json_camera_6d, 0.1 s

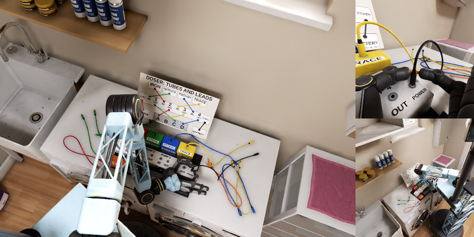R 85 251 1365, 88 -36 31, 47 76 -44, 15, tips 0 -21 158, 30 123 159, 0 18 160, -30 124 157. Base. Camera 1401, 5 -48 -88
{"arm": {"position": [0.085, 0.251, 1.365], "rotation": [0.080, -0.535, -0.841, 0.470, 0.765, -0.441], "gripper": 0.015, "thumb": [0.000, -0.021, 0.158], "index": [0.030, 0.123, 0.159], "middle": [0.000, 0.018, 0.160], "ring": [-0.030, 0.124, 0.157]}, "base": [0.000, 0.000, 0.000]}

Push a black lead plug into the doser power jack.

{"arm": {"position": [0.086, 0.249, 1.362], "rotation": [0.087, -0.538, -0.838, 0.470, 0.764, -0.442], "gripper": 0.015, "thumb": [0.000, -0.021, 0.158], "index": [0.030, 0.125, 0.156], "middle": [0.000, 0.018, 0.160], "ring": [-0.030, 0.124, 0.157]}, "base": [0.000, 0.000, 0.000]}
